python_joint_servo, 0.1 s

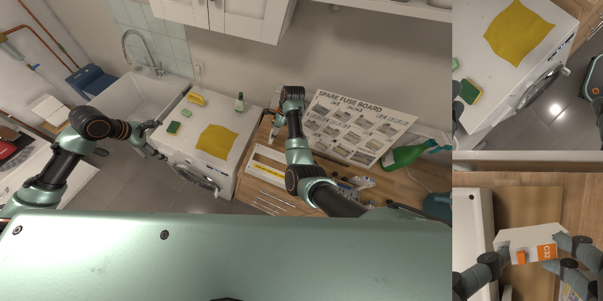R joints 33 -1 73 0 -104 20, 589 -232 130, 2 0 -100, 94 -34 2, 33, tips 0 -23 144, 12 33 147, -12 21 146. L joints -3 52 131 62 -83 50, 438 271 256, 35 -33 -88, -92 -32 -25, 126, tips 0 75 145, 12 -74 147, -12 -74 147. Torso joints 926. Base. Camera 121 4 760, 49 1 -87, 3 -100 0
right.servo_j([0.571, -0.009, 1.266, -0.006, -1.814, 0.355])
right.gripper.move(0.033)
right.move_thumb(0.000, -0.023, 0.144)
right.move_index(0.012, 0.033, 0.147)
right.move_middle(-0.012, 0.021, 0.146)
left.servo_j([-0.059, 0.905, 2.284, 1.077, -1.446, 0.870])
left.gripper.move(0.126)
left.move_thumb(0.000, 0.075, 0.145)
left.move_index(0.012, -0.074, 0.147)
left.move_middle(-0.012, -0.074, 0.147)
torso.move(0.926)
base.move(0.000, 0.000, 0.000)

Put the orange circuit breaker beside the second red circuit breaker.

right.servo_j([0.435, 0.124, 1.561, 0.118, -1.948, 0.261])
right.gripper.move(0.021)
right.move_thumb(0.000, -0.022, 0.144)
right.move_index(0.012, 0.023, 0.145)
right.move_middle(-0.012, 0.026, 0.146)
left.servo_j([-0.058, 0.902, 2.284, 1.075, -1.449, 0.870])
